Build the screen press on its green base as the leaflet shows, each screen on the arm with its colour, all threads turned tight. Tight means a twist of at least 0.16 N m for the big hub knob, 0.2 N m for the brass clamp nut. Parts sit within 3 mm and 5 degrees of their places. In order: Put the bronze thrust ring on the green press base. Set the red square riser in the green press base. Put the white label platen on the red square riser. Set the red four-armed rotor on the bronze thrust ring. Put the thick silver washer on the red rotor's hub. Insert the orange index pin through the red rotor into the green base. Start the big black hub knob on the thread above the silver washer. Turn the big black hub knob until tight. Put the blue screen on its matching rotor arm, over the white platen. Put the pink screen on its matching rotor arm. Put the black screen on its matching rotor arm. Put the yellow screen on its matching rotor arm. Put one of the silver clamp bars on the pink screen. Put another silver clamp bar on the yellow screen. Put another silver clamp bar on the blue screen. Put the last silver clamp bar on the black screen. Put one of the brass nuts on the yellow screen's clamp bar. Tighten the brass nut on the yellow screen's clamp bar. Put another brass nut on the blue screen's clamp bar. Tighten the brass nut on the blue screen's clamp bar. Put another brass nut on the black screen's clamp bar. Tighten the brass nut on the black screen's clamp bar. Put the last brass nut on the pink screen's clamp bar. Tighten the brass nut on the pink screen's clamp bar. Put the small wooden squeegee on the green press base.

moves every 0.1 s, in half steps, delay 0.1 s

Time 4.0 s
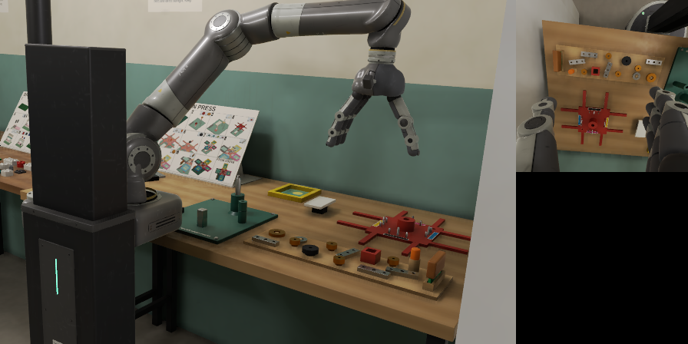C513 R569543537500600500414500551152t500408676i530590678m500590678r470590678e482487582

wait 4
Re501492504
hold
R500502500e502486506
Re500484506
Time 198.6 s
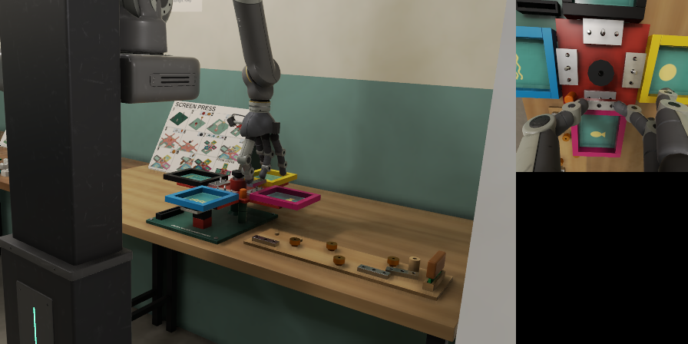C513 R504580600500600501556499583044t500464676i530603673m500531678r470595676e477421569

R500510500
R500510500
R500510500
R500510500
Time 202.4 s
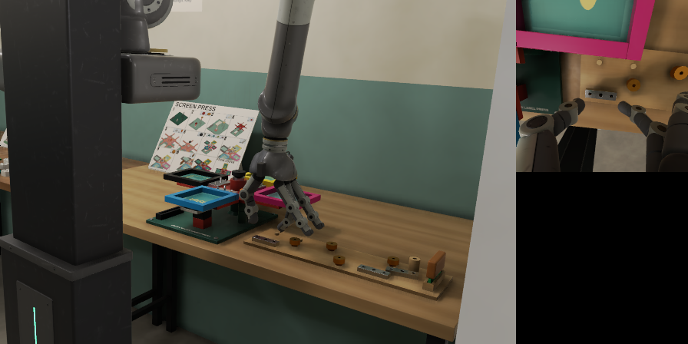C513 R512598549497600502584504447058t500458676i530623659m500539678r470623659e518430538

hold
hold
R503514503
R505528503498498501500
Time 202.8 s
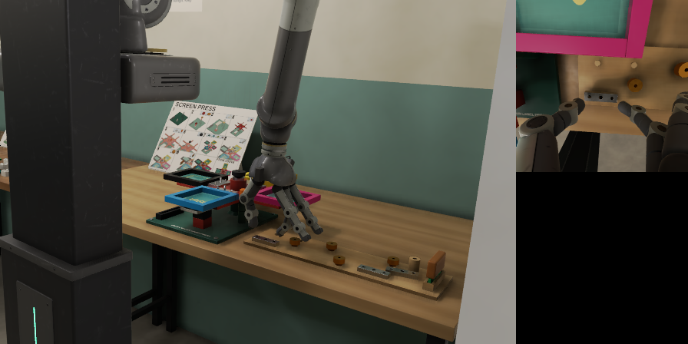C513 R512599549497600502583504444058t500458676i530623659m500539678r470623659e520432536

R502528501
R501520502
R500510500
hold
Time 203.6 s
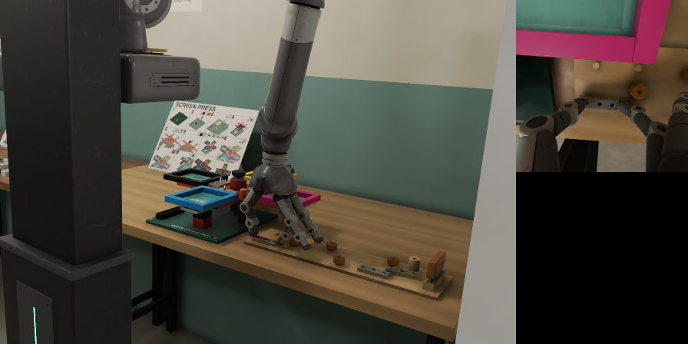C513 R512605549497600502583504445056t500459676i530623659m500538678r470623659e522438537

Rt500505500m500501500
R500502500t500505500
Rt500505500
Rt500505500
Rt500505500
Rt500502500
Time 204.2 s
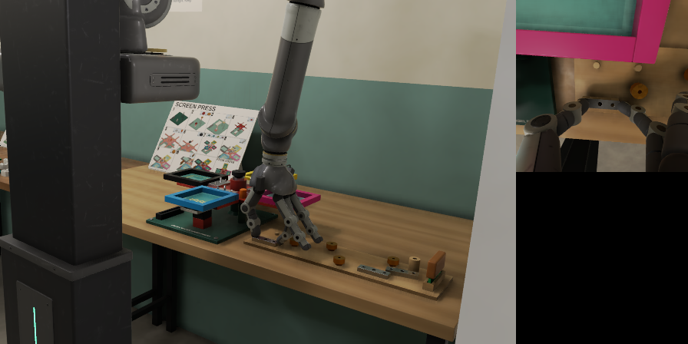C513 R512605549497600502583504445049t500466676i530622659m500539678r470622659e522438537

Rt500504499i500501499m500493499r500502498
Rt500506498i500498501m500490498r500499501
Rt500507498i500496503m500489498r500496503
R502500499i500496503r500495504
Rm500492499
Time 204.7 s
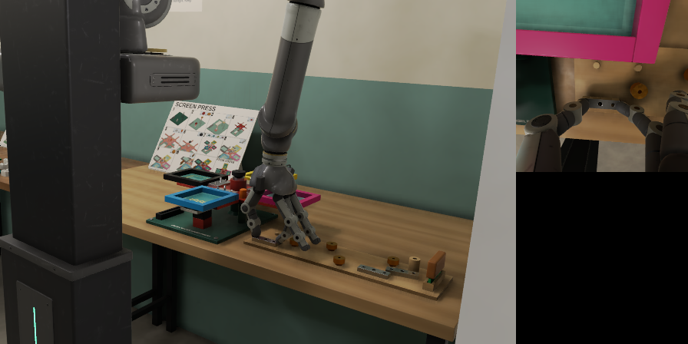C513 R512605549497600502583504445046t500466676i530615665m500535677r470619662e522438537

R500500500t500508498i500502499m500493499r500495504
R500498500i500502498m500492499r500495503
R500494500t500509498i500501499m500490498r500496503
R500490500t500509498i500498501m500489498r500496503
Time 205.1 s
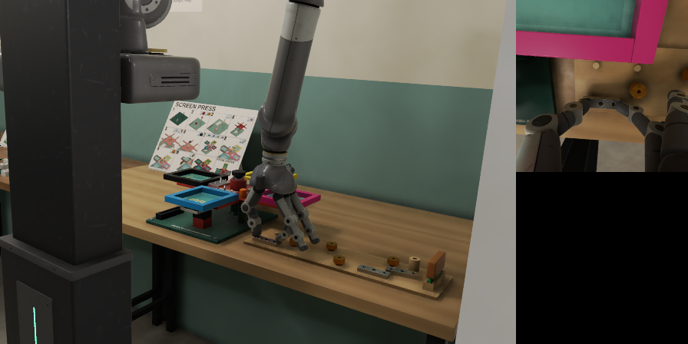C513 R512604549497600502583503445044t500467676i530614666m500534678r470612667e522437538

R500484500t500510498i500494504m500487497r500494504
R500478500t500510497i500493505m500486496r500496503
R500476500t500511497i500492505m500484496r500497502
R500484500m500483496r500497501
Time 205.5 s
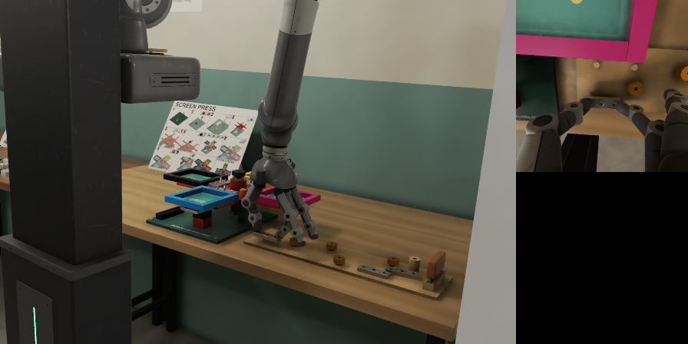C513 R512601549497600502583503445044t500468676i530608670m500535678r470608670e520434538

Ri500496502r500499501
Ri500496502m500483495r500497502
Ri500495502r500496502
R500494500i500495502r500501499
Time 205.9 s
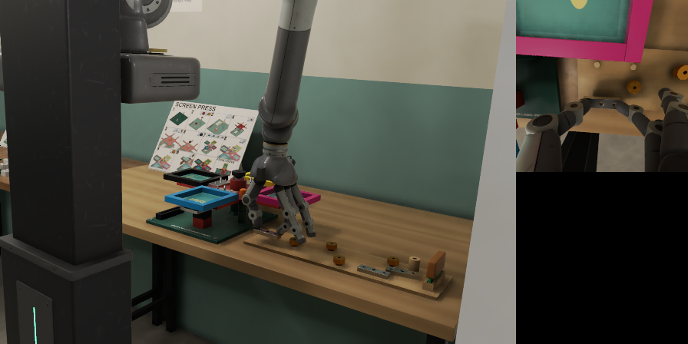C513 R512599549497600502583503445044t500468676i530602673m500535678r470605672e518432538

R500466500i500495502
R498436501i500496502r500508495
R498416507499500498500
R496410514
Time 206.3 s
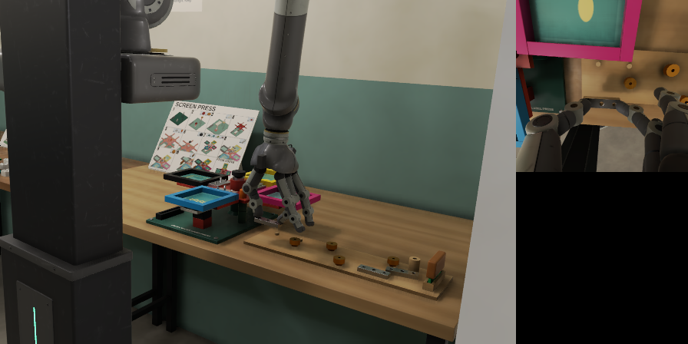C513 R512590549497600502583503445044t500468676i530596676m500535678r470603673e513424540

R494420535
R491436555e394454558
R488456574e405476559
R486474587498500499500e412496563
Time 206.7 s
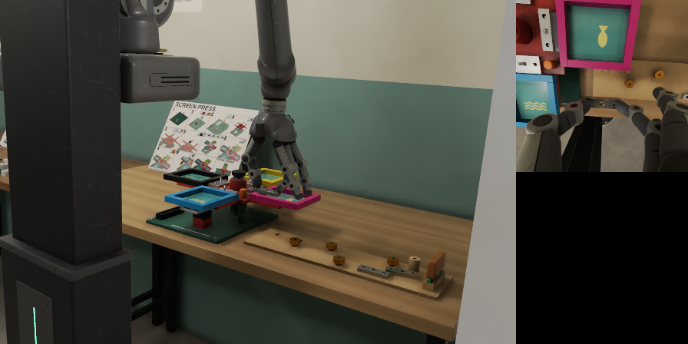C513 R511573559498600502583503445044t500468676i530595676m500535678r470604673e491409549

R484484596
R485488598
R485490598
R485490598498500499500
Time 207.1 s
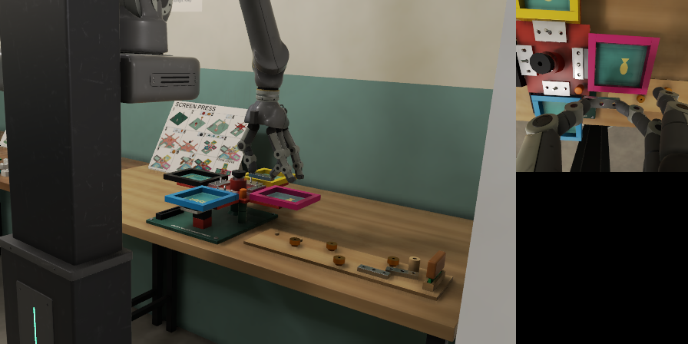C513 R507570580498600501583502444044t500468676i530595676m500535678r470604673e473410561

R482490597
R483490599
R485492598
R486496596501498498500
